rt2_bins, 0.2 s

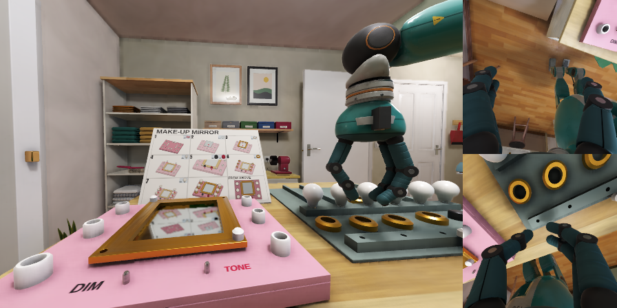R 351 -332 100, 0 0 -100, -60 -80 0, 20, tips 0 -19 146, 12 18 147, -12 18 146. L 320 301 218, 0 0 -100, 0 -100 0, 126, tips 0 75 145, 12 -74 147, -12 -74 147. Base. Head -20 2. Camera 185 -31 172, 94 -34 -3, -34 -94 0

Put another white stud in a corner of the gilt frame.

0 117 94 127 129 128 121 214 128 128 128 128 128 128 128 128 128 128 128 128 128 128 128 0 128 128 128 128 128 128 128 128 128 128 128 128 128 128
